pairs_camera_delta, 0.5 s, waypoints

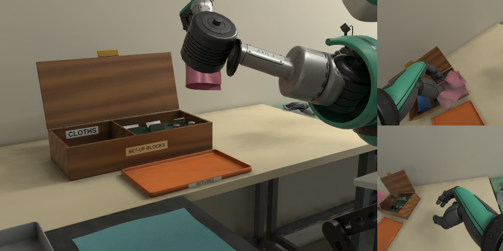R 386 -171 1452, -72 62 -30, -53 -22 82, 30, tips 15 25 124, 24 69 125, 6 70 125, -10 40 66, -21 40 60. L 40 -243 1217, 9 95 31, 52 22 -82, 0, tips 17 -42 123, 23 -57 124, 6 -56 124, -10 -43 56, -22 -42 51. Base. Camera 434, -1 -96 -27

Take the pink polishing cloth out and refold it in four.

R: position x=-36 y=-17 z=-23 rotation rx=-11.0 ry=-4.7 rz=+17.0 grip=+1 thumb thumb_x=+0 thumb_y=+0 thumb_z=+0 index index_x=+0 index_y=+0 index_z=+0 middle middle_x=+0 middle_y=+0 middle_z=+0 ring ring_x=+0 ring_y=+0 ring_z=-1 little little_x=+0 little_y=+0 little_z=+0 | L: position x=+145 y=-45 z=+128 rotation rx=+2.9 ry=+1.4 rz=-4.8 grip=-1 thumb thumb_x=+0 thumb_y=-13 thumb_z=-6 index index_x=-1 index_y=+8 index_z=-3 middle middle_x=-1 middle_y=+7 middle_z=-4 ring ring_x=-1 ring_y=+0 ring_z=+0 little little_x=+0 little_y=+0 little_z=+0 | base forward=+0 left=+0 turn_left=+0.0
